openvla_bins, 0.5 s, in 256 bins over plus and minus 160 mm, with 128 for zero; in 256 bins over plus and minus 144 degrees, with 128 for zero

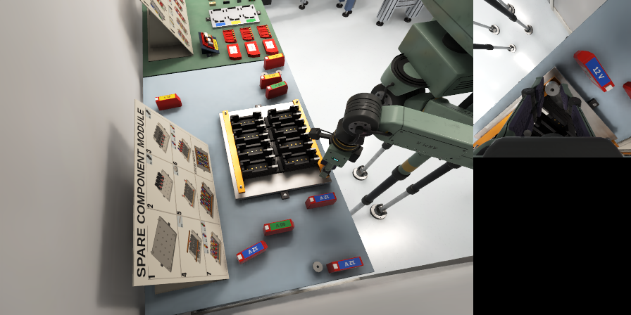R 264 31 743, 2 49 87, -52 75 -41, 30. Base. Camera 1596, -2 -49 -87

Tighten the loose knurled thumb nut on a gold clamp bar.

128 128 128 128 128 127 42 128 128 128
